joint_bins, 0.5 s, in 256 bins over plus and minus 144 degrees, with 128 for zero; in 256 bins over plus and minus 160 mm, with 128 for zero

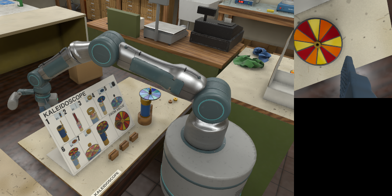R joints -26 67 58 2 50 55, 697 327 101, 6 5 -100, 50 86 8, 78. Torso joints 265. Camera -224 640 849, 54 -62 -57, -73 -68 5

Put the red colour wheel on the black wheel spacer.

127 130 125 128 130 129 220 128
